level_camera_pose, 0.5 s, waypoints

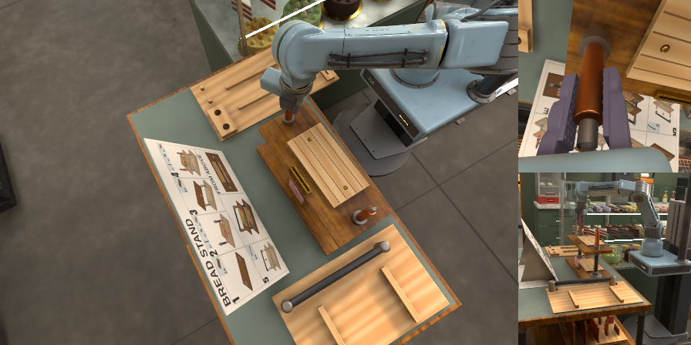R 51 606 363, 0 100 0, 87 0 -50, 20. Base. Camera 853, -5 95 32, 100 5 0
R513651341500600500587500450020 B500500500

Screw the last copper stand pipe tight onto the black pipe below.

R513651341500600500587500450035
